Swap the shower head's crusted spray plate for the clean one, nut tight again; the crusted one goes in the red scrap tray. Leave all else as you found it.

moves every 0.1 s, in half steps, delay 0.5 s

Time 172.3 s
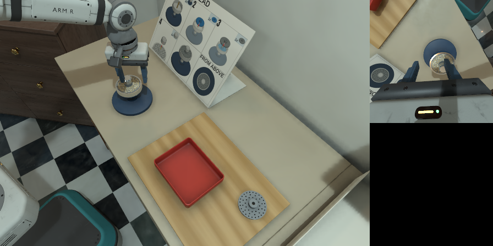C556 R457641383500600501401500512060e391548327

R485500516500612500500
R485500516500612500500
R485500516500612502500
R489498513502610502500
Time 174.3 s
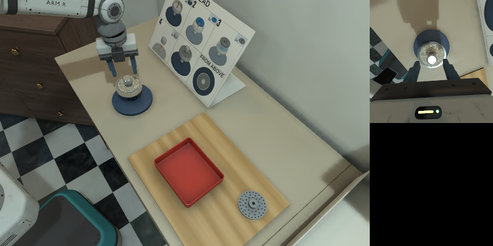C556 R449645393501600501598499521046e388549332

hold
R500500500500500500460
R500498500500500500460
R500498500500500500461
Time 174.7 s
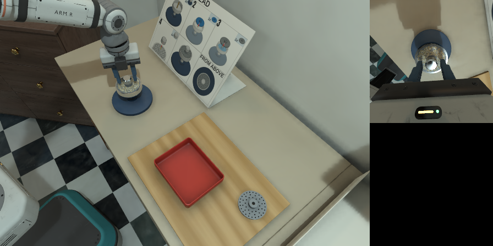C556 R449651392501600501598499521042e390551333

hold
hold
hold
hold
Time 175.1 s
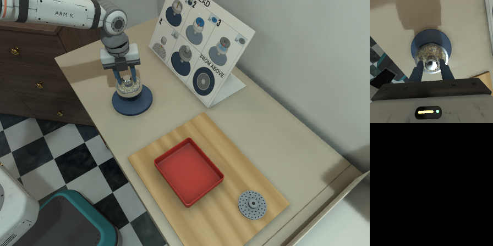C556 R449651392501600501598499521034e390551333

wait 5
R500496500500454500500
R500496500498408500500
R500494500498386500500
R500494500500384500500
R498494500500382500500
R498494498500382500500
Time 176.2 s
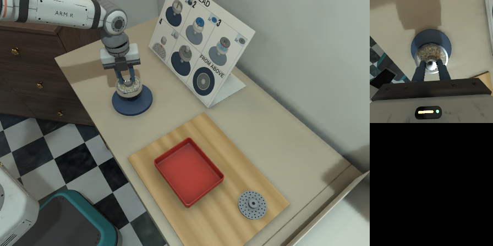C556 R449651392501600501598499521029e390551333

R498494498500384500500
R498494498500384500500
R498494498500384500500
R498494498498384500500
